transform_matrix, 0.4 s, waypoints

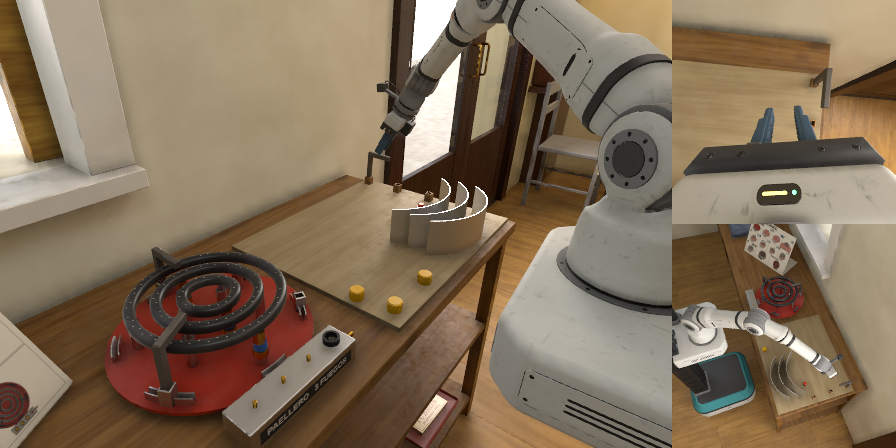R 686 -447 173, 48 -1 -88, 12 -99 7, 29. Base. Camera 96 593 535, 52 -72 -46, -81 -59 0
matrix: 0.869 0.118 0.481 0.686 0.140 -0.990 -0.009 -0.447 0.475 0.075 -0.877 0.173; gripper: 0.029
base: 0.000 0.000 0.000

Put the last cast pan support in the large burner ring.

matrix: 0.844 -0.044 0.534 0.697 -0.035 -0.999 -0.026 -0.523 0.535 0.003 -0.845 0.166
base: 0.001 0.000 0.000
